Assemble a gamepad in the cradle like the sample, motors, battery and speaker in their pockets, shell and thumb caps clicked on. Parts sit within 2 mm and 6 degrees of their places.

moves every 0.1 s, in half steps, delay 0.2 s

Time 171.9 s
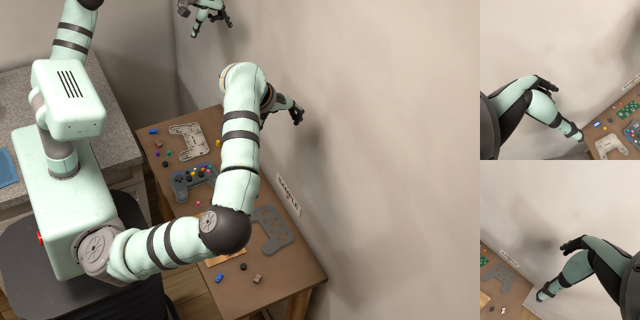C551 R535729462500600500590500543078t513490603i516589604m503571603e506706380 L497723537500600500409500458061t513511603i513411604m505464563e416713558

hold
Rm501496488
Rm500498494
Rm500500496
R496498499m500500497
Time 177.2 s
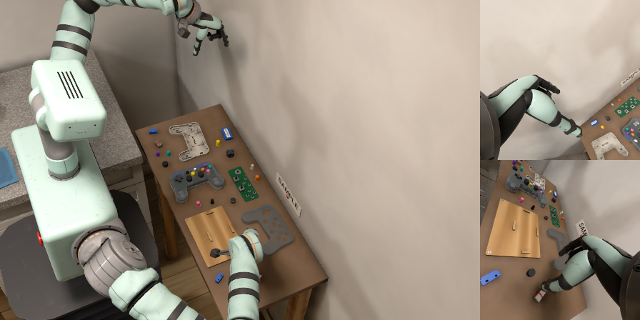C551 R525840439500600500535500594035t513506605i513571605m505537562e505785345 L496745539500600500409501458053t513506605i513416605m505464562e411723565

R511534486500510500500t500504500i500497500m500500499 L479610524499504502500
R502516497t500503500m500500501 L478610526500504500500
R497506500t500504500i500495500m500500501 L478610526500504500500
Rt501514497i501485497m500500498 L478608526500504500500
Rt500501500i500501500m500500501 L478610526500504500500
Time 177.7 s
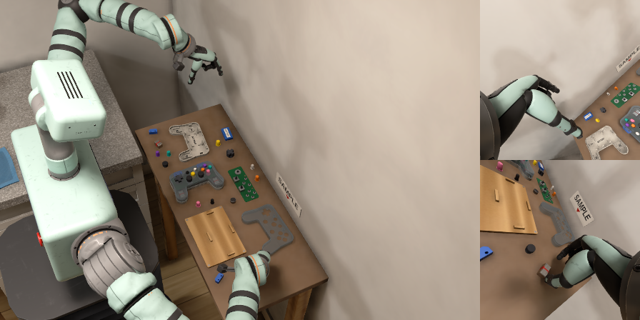C551 R530850434499600499547501588023t513514604i513563605m505537562e503789344 L492773545500600500408500461054t513506605i513415605m505464563e403733570

Rt500496501m500500501 L479608524500504500500
L479610524500504500500
L479610524500504500500e495534506
Rt500499500 L481610521
L485608516500502500500
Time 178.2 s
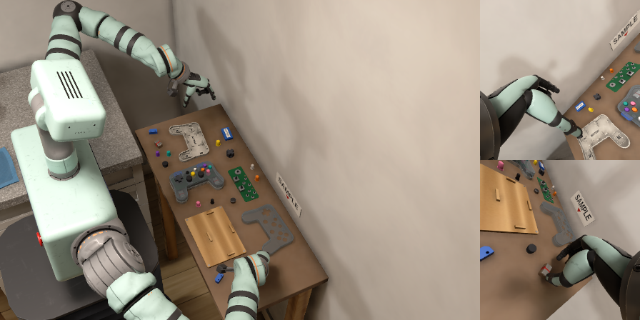C551 R530850434500600499547501588022t513516605i513563605m505537563e502789344 L486808553500600500406500465054t513506605i513415605m505464563e397745573

L487610513
L490608510501502498500
L494604505
L496594502
L497564498500500500500
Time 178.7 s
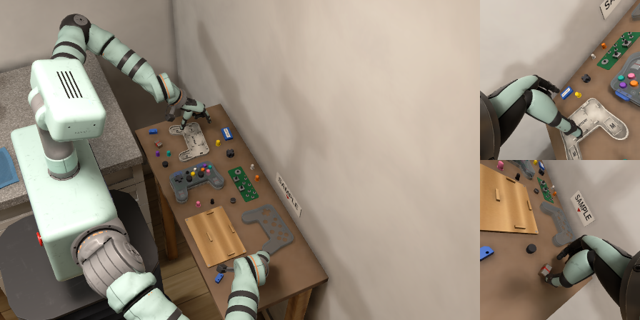C551 R530850434500600499547501588022t513515605i513563605m505537563e502789344 L483839557500600500405500467054t513506605i513415605m505464563e401761575

L497534498
L498512499
hold
hold
hold
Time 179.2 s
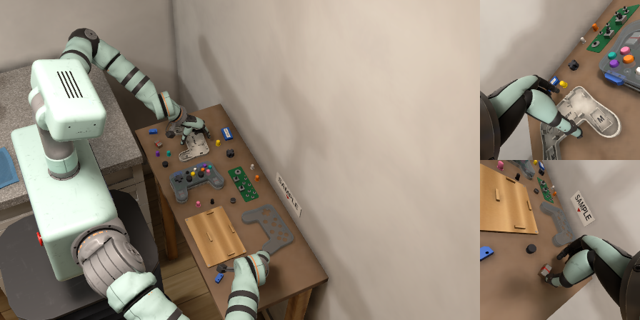C551 R530850434500600499547501588022t513515605i513563605m505537563e502789344 L482852557500600500405500468054t513506605i513415605m505464563e402768574

hold
L498494499
hold
L498494499
hold
hold
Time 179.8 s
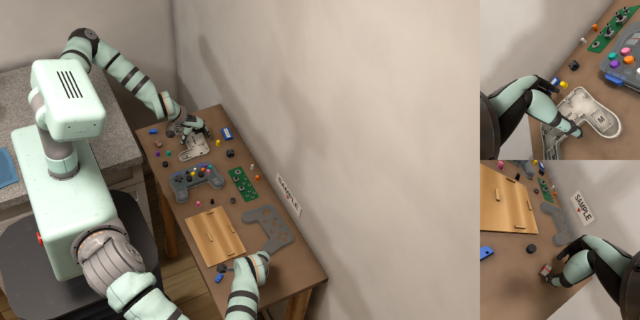C551 R530850434500600499547501588022t513515605i513563605m505537563e502789344 L482851557500600500405500467054t513506605i513415605m505464563e402767574

hold
L500508503
L502518504e511508499
L502522501
L500522500
L498520499
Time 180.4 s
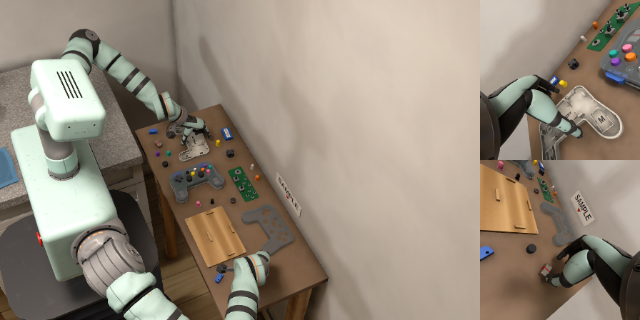C551 R530850434500600499547501588022t513515605i513563605m505537563e502789344 L483854557500600500405500468054t513506605i513415605m505464563e404769574

L498512499t500498500i500504500
L498506499t500492500i500509500
Lt500492500i500507500
L498498499t500493501i500506501m500500499
Lt500501500i500502500
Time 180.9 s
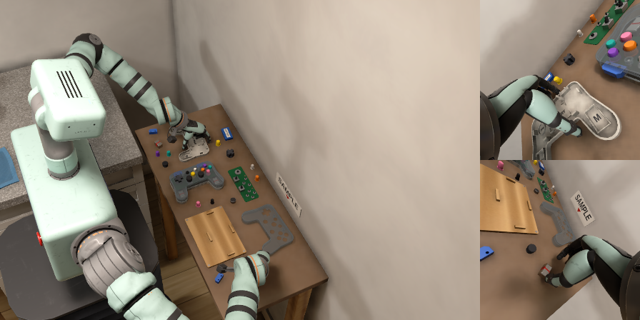C551 R530850434500600499547501588022t513515605i513563605m505537563e502789344 L483858557500600500405499467046t513501605i513422605m505464563e405772574

Lt500500499
Lt500489500i500510500m500500499
Lt501479499i501520499m500500497
Lt501475499i502525498
Lm500500497
L498496499t501474497i502526496m500500497
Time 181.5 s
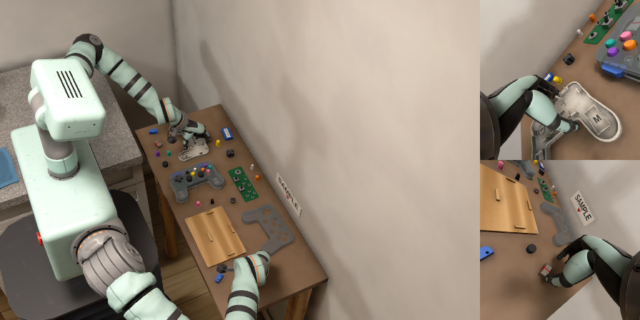C551 R530850434500600499547501588022t513515605i513563605m505537563e502789344 L483859557500600500405500467040t513497605i513426606m505463560e405772574

L498486499
L498470499m500500497
L498442499
L500420493
L505418474t502474498m500500498
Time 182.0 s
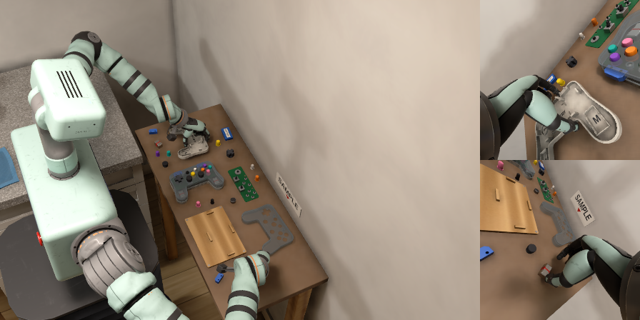C551 R530850434500600499547501588022t513515605i513563605m505537563e502789344 L483854557500600500405500467039t512497605i514427606m505463556e404770574

L511430450
L518458418500498503500e545496497
L527482390500496503500i501524497m500499499
L532494376500496503500
L532498373501496506500
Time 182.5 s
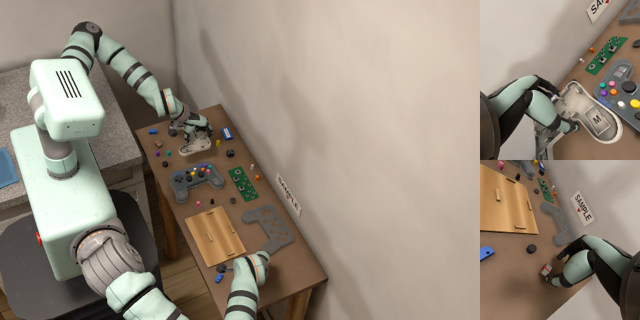C551 R530850434500600499547501588022t513515605i513563605m505537563e502789344 L487838540499600500406499466040t513498605i514427606m505463554e411764574

L530498372501496506500e617540456
L530496372500496503500e619534440
L530496372500496503500e616532428
L530496372500498503500e611526414
L530496372500498503500
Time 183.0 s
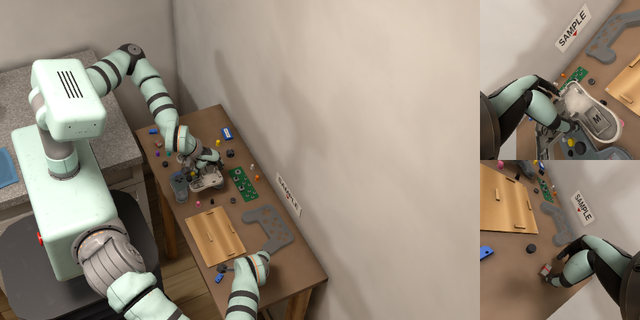C551 R530850434500600499547501588022t513515605i513563605m505537563e502789344 L496838505494600501408495462040t513497605i513427606m505462553e442774560

L529496374500496503500
L527498380500496503500
L524500393499498502500
L517514422499498502500
L507532455
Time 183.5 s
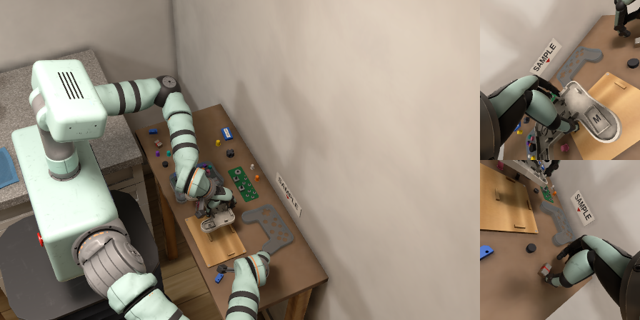C551 R530850433500600499547501588022t513515605i513563605m505537563e502789344 L505838472491600501409492459040t513497605i513427606m505462553e466779532

L501548483
L500556497
L497544500
L497524500
L499508502
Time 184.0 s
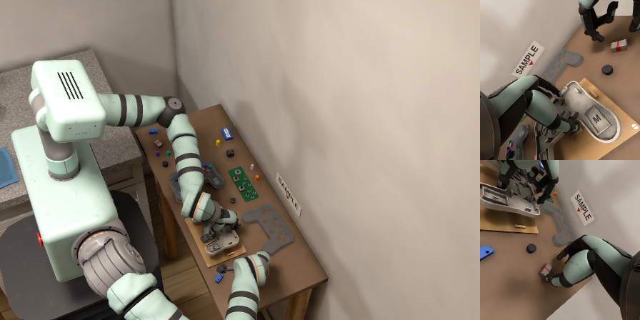C551 R530850434500600499547501588022t513515605i513563605m505537563e502789344 L506851465490600501409492459040t513497605i513427606m505462553e466787524

hold
hold
L496496502
R499498502 L496498502
R499506502 L498502503499498502500
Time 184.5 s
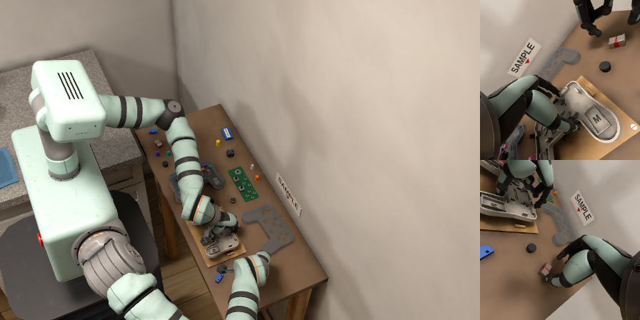C551 R530850434500600499547501588022t513515605i513563605m505537563e502789344 L507852465491600501409492459040t513497605i513427606m505462553e466788524

R497514500501500498500 L499508502
R497520500 L499510502
R497522500 L499510502
R496518502 L499506504498500499500
R496510502 L500502507
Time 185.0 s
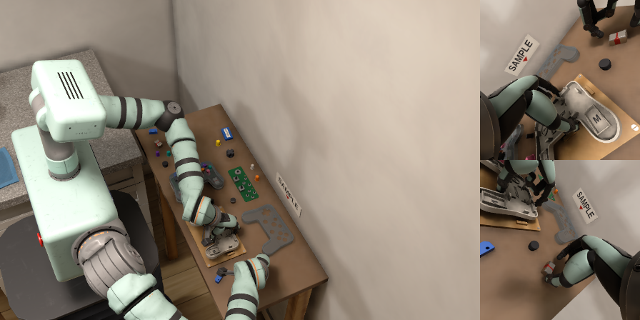C551 R530855434500600500547500588022t513515605i513563605m505537563e501792344 L507855466490599500410491458040t513497605i513427606m505462553e465790524

R499504502 L496502505505500496500
L496504499510500493500
R497496500 L495504496512500491500
L495504496510500493500
hold
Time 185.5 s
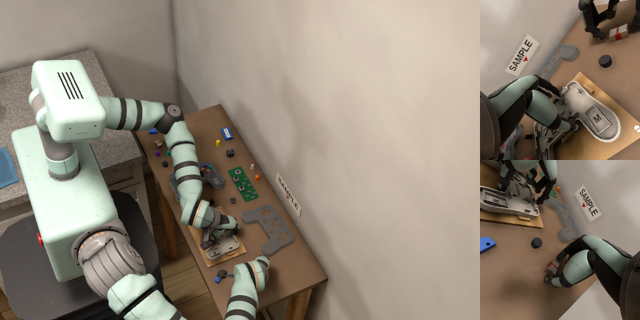C551 R530857434500600500547500588022t513515605i513563605m505537563e501793345 L507857466494600506409497458040t514497605i513427606m505462553e465791522

L496498499501500498500
L497496500
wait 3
L496498502
hold
L496498502
hold
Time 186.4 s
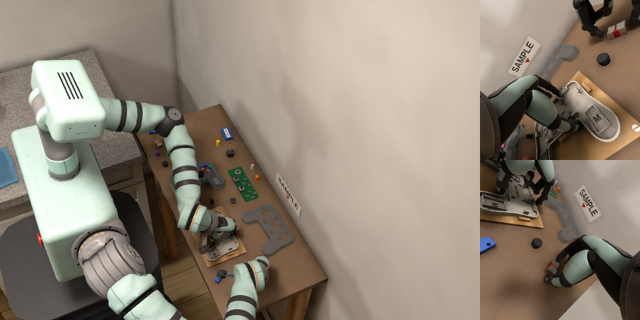C551 R530857434500600500547500588022t513515605i513563605m505537563e501793345 L506857466496600508409500458040t514497605i513427606m505462553e466791521

hold
R497498500t500506500i500496500 Lt501477498i501521497
R496500502 L497498500t500483500i500515499
Ri500496500 L497500500t500494500i500505500
Rt500505500i500496500 Lt500501500i501500500
Ri500496500 Lt500501500i500499500
Ri500496500 L497498500t500502500i500499500
Rt500503499i500497499 L497496500t500502500i500498500
